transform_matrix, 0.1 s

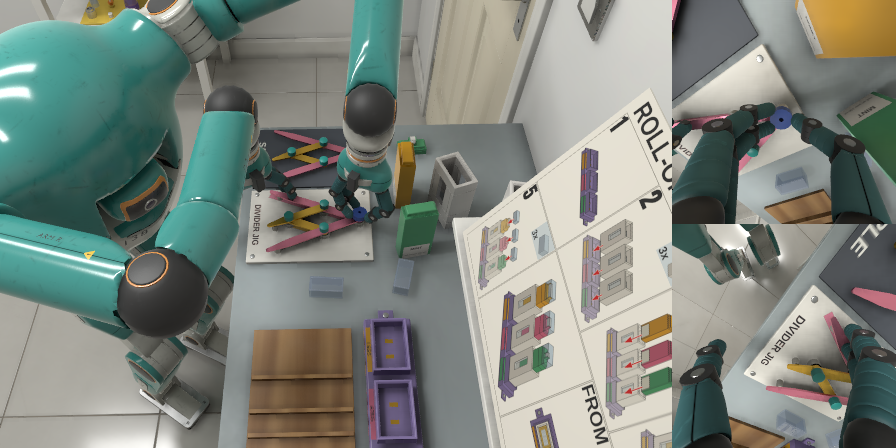R 290 91 33, 0 2 -100, 33 94 2, 126, tips 0 -75 146, 12 74 147, -12 74 146. L 455 175 43, -3 0 -100, 100 -6 -3, 16, tips 0 16 145, 12 -18 147, -12 -17 147. Base. Camera 707 -352 823, -29 50 -81, 87 49 -1
right matrix: -0.942 0.335 0.003 0.290 0.335 0.942 0.016 0.091 0.003 0.016 -1.000 0.033; gripper: 0.126; thumb: 0.000 -0.075 0.146; index: 0.012 0.074 0.147; middle: -0.012 0.074 0.146
left matrix: 0.057 0.998 -0.026 0.455 0.998 -0.057 0.004 0.175 0.003 -0.026 -1.000 0.043; gripper: 0.016; thumb: 0.000 0.016 0.145; index: 0.012 -0.018 0.147; middle: -0.012 -0.017 0.147
base: 0.000 0.000 0.000

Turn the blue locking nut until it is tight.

right matrix: -0.942 0.334 -0.003 0.290 0.334 0.942 0.005 0.090 0.004 0.004 -1.000 0.032; middle: -0.012 0.073 0.147
left matrix: 0.489 0.872 -0.019 0.456 0.872 -0.489 0.007 0.174 -0.003 -0.020 -1.000 0.043; gripper: 0.001; thumb: 0.000 0.011 0.143; index: 0.012 -0.012 0.145; middle: -0.012 -0.011 0.145
